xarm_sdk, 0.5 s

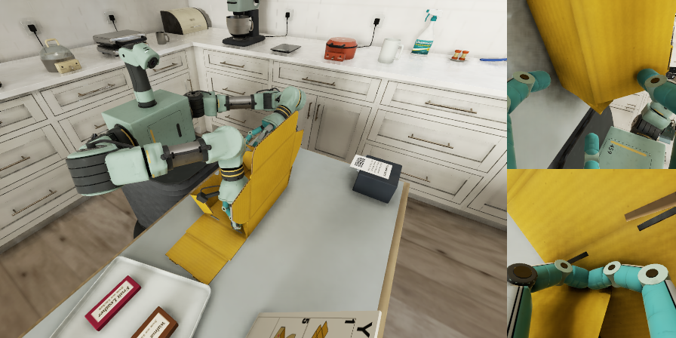R 565 -168 15, 24 -20 -95, -41 87 -28, 0, tips 0 -9 130, 4 0 130, -10 3 132. L 466 77 86, -15 -84 -52, 31 -54 79, 97, tips 0 59 147, 47 -27 147, -48 -27 147. Base. Camera 812 -484 555, -41 64 -64, 84 54 -1
right.set_servo_cartesian([564.9, -168.1, 14.5, -163.5, 7.5, -152.8])
right.set_gripper_position(0)
right.move_thumb(0.0, -9.4, 130.2)
right.move_index(3.9, 0.2, 130.0)
right.move_middle(-10.2, 3.2, 131.8)
left.set_servo_cartesian([465.6, 76.6, 86.0, 123.3, 19.8, 2.6])
left.set_gripper_position(579)
left.move_thumb(0.0, 59.4, 146.6)
left.move_index(47.5, -27.4, 146.8)
left.move_middle(-47.8, -27.3, 146.7)
base.move(0.0, 0.0, 0.0)

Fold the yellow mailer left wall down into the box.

right.set_servo_cartesian([566.6, -169.9, -0.7, -163.5, 7.3, -153.0])
right.set_gripper_position(48)
right.move_thumb(0.0, 5.7, 119.5)
right.move_index(-12.3, -7.5, 111.6)
right.move_middle(13.9, -7.8, 110.3)
left.set_servo_cartesian([460.0, 61.1, 72.1, 116.7, 17.5, 8.7])
left.set_gripper_position(661)
left.move_thumb(0.0, 65.8, 146.6)
left.move_index(53.8, -31.2, 146.8)
left.move_middle(-53.4, -31.1, 147.0)
base.move(0.0, 0.1, 0.0)
